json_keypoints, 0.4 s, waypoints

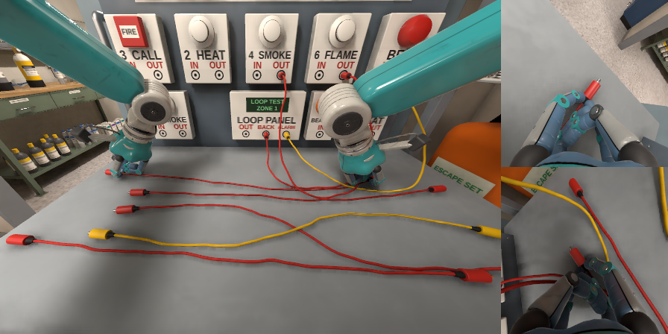R 489 -282 14, 18 -61 -77, -21 74 -64, 0, tips 0 23 79, 8 0 125, 0 -5 97, -8 0 125. L 521 328 13, 2 62 -78, 2 78 62, 0, tips 0 -24 80, 8 0 124, 0 5 96, -8 0 124. Base. Head 0 32. Camera 166 0 247, 85 0 -53, 0 -100 0
{"right": {"points": [466.7, -208.2, 106.3, 490.8, -288.9, 20.3, 486.5, -274.1, 7.5], "thumb": [0.0, 23.5, 79.4], "index": [8.3, 0.0, 124.6], "middle": [0.0, -5.3, 96.5], "ring": [-8.3, 0.0, 124.8]}, "left": {"points": [518.3, 253.1, 106.9, 520.9, 335.9, 19.4, 520.5, 320.3, 6.9], "thumb": [0.0, -23.7, 79.6], "index": [8.0, 0.0, 123.9], "middle": [0.0, 5.2, 96.3], "ring": [-8.0, 0.0, 124.0]}, "base": [0.0, 0.0, 0.000], "head": [0.000, 0.556]}

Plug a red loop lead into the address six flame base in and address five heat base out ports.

{"right": {"points": [464.6, -208.0, 108.9, 488.6, -288.7, 22.9, 484.3, -274.0, 10.1], "thumb": [0.0, 22.8, 83.7], "index": [-2.7, 0.0, 118.6], "middle": [0.0, -11.3, 86.6], "ring": [2.7, 0.0, 118.7]}, "left": {"points": [515.3, 253.1, 110.3, 517.8, 335.9, 22.9, 517.4, 320.3, 10.3], "thumb": [0.0, -23.2, 83.7], "index": [-1.8, 0.0, 118.9], "middle": [0.0, 10.9, 86.2], "ring": [2.1, 0.0, 118.6]}, "base": [-0.2, 0.0, 0.000]}
